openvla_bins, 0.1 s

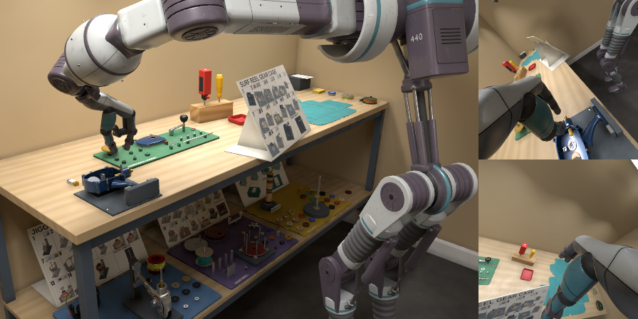R 165 -631 1653, -3 93 37, -43 -35 83, 119, tips 21 -14 152, 30 130 154, 6 130 155. L -339 -38 1281, -3 92 38, -64 28 -72, 9, tips 22 -37 153, 24 -79 154, 8 -55 93. Base. Camera 584, 3 -93 -37

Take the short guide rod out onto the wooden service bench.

128 128 128 128 128 128 255 128 128 128 128 128 128 128 128 128 128 132 129 128 128 128 19 128 128 128 128 128 128 128 128 128 128 128 128
